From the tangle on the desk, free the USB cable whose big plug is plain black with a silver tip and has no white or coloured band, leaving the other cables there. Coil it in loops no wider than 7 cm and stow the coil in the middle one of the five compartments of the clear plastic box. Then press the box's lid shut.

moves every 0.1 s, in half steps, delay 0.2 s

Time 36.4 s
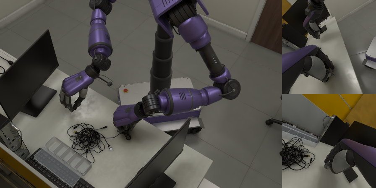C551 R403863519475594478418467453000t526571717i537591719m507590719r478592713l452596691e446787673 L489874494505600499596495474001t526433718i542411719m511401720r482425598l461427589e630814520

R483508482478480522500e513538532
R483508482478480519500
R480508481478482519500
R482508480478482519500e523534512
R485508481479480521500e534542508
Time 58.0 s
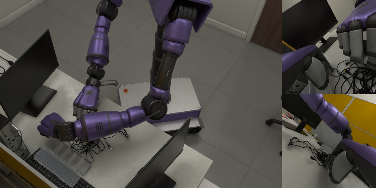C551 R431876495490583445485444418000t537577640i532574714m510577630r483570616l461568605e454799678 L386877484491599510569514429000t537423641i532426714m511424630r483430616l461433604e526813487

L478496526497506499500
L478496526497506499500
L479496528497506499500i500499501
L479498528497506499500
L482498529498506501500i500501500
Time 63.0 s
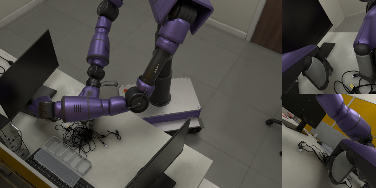C551 R432876495489583445484444419000t536576641i531579716m510577630r483570616l461568605e455801679 L371877510497600504555505417000t536423641i531419717m511424630r483430616l461433604e505810496

R478464526493522504500e532544528 L508472482
R452484525490526503500e546548518 L513480479
R435498523490528503500i499503501e555542504 L519486476
R429504524491530505500i499504501e552534494 L523492476
R434504521490530506500e547524485 L526496476
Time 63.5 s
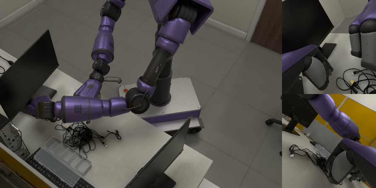C551 R424867501478580444471440426000t536576641i531580717m510577630r483570616l461568605e462812688 L372871505497600504555505417000t536423641i531419717m511424630r483430616l461433604e507808492

R448508509491524505500e536510471 L527498478
R460514495496516505500e523494460 L526498476
R475520484497510504500e508480452 L528500475
R485518485e499476457 L526500476
R494506494 L523498480
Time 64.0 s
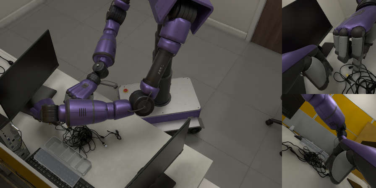C551 R408871502465576445459435437000t536577641i531581717m510577630r483570616l461568605e468813683 L379870498496600504556505417000t536423641i531419717m511424630r483430616l461433604e513808488

L521498484
hold
hold
hold
hold
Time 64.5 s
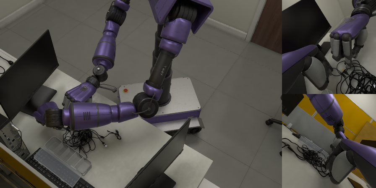C551 R407872501464575445458434437000t536577641i531581717m510577630r483570616l461568605e468812681 L383870494496600505556506417000t536423641i531419717m511424630r483430616l461433604e516808486

L503496501
hold
R501494502 L502496499
hold
L503496501
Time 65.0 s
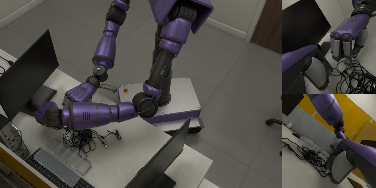C551 R407872501464575445458434437000t536577641i531581717m510577630r483570616l461568605e468812681 L383870494497600504555505417000t536423641i531419717m511424630r483430616l461433604e515808486

R501496502
hold
hold
R503502501 L503506501
R503510501e496486481 L503518501
R503512501 L503526501
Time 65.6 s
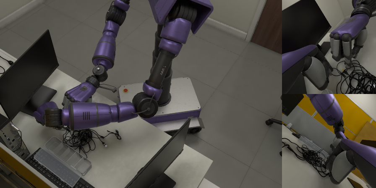C551 R407872501464575445458434437000t536577641i531581717m510577630r483570616l461568605e468812681 L383870494497600504555505417000t536423641i531419717m511424630r483430616l461433604e515808486

R499506503 L503526501
Ri500503501 L503516501
L503504501
hold
Ri499503501
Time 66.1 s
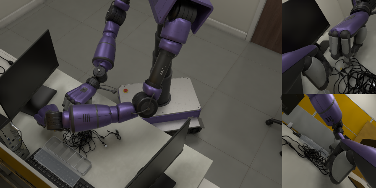C551 R407875502464575445458434437000t536577641i531581717m510577630r483570616l461568605e468812680 L383876495497600505555505417000t536423641i531419717m511424630r483430616l461433604e515809488

R503496501
R503500501501498502500 L503502501
R502508503499494503500e489486488 L503506501
R500514504498492501500e484482488 L503510501
R498516505498492501500e487484489 L502512499
